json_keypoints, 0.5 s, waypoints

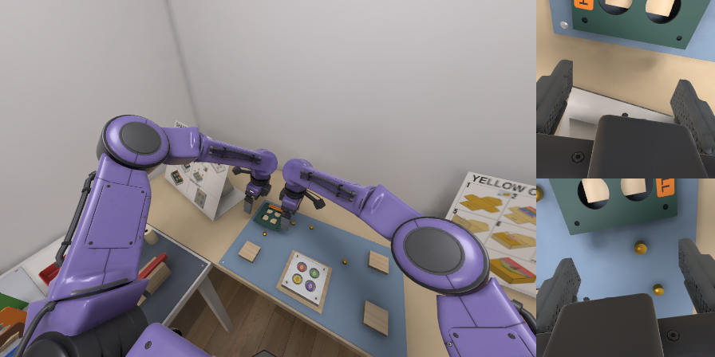R 547 115 61, 0 3 -100, 100 -9 0, 94. L 562 269 63, 2 21 -98, -100 10 0, 94. Base. Camera 129 33 590, 71 29 -64, 38 -92 0
{"right": {"points": [546.1, 110.9, 180.7, 490.0, 120.3, 60.7, 603.5, 109.5, 60.9]}, "left": {"points": [560.1, 243.7, 180.5, 505.3, 274.1, 63.4, 618.6, 263.0, 62.9]}, "base": [0.0, 0.0, 0.000]}

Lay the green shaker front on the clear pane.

{"right": {"points": [546.8, 112.6, 153.7, 490.9, 121.9, 33.5, 604.4, 111.1, 34.0]}, "left": {"points": [559.0, 241.2, 153.5, 504.7, 271.5, 36.1, 618.0, 260.4, 36.1]}}
